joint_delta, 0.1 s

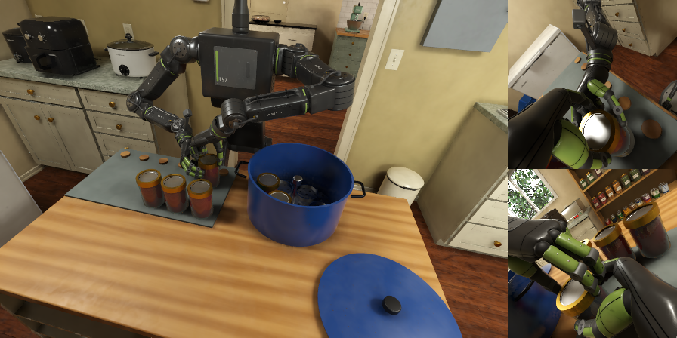R joints 12 45 -57 125 -27 -31 143, 396 -23 76, 26 92 -30, 96 -27 -1, 61, tips 15 9 124, 24 85 125, 6 85 125, -10 43 56, -22 41 51. L joints 91 28 -102 100 113 -49 -43, 400 -16 111, 1 0 -100, 25 97 0, 64, tips 16 -7 124, 24 -86 125, 6 -85 125, -10 -43 56, -22 -42 51. Torso joints 465. Base. Camera 1049 237 596, -79 -12 -60, -19 98 5

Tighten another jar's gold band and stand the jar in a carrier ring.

R570540464468572603484485t501530495i499485499m500485498r500499500l501499500 L454436559382578315236485t500465494i498519498m500515497r500500500l500500500 B500500500
